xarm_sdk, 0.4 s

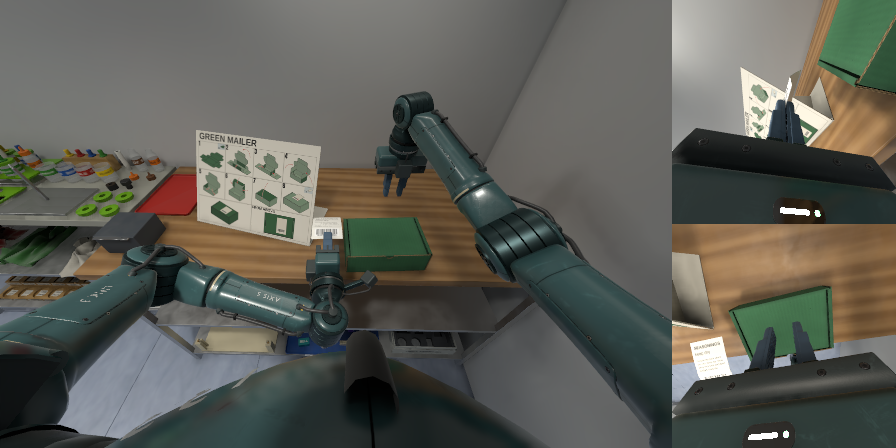R 623 -89 195, 10 1 -99, 14 -99 0, 25. L 481 67 145, 99 13 -4, -4 1 -100, 0. Base. Head 6 44. Camera 111 9 555, 72 8 -69, 10 -99 0
right.set_servo_cartesian([622.5, -89.1, 195.3, 179.9, -5.7, 8.0])
right.set_gripper_position(192)
left.set_servo_cartesian([481.4, 67.4, 145.2, -92.3, 0.8, -82.5])
left.set_gripper_position(0)
base.move(0.0, 0.0, 0.0)
head.move(6.0, 44.0)

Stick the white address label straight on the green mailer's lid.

right.set_servo_cartesian([622.4, -89.2, 194.8, 179.9, -5.7, 8.0])
left.set_servo_cartesian([507.5, -28.9, 142.7, -92.5, 0.9, -82.3])
left.set_gripper_position(4)
base.move(0.1, -0.2, 0.0)
